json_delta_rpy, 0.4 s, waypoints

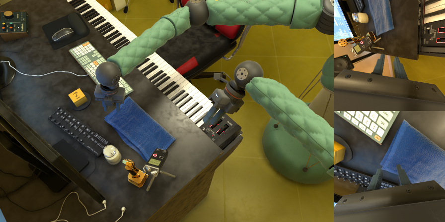R 942 -618 68, 20 -3 -98, -70 69 -17, 40. L 723 -270 172, 65 -8 -76, -68 38 -63, 26. Camera 1074 -8 993, -28 -42 -87, -76 64 -7

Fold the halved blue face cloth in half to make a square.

{"right": {"position": {"x": -5.5, "y": -7.7, "z": -2.1}, "rotation": {"roll": 3.8, "pitch": 5.2, "yaw": -15.8}}, "left": {"position": {"x": -13.6, "y": 9.1, "z": 6.3}, "rotation": {"roll": 1.3, "pitch": 0.8, "yaw": -0.5}}}
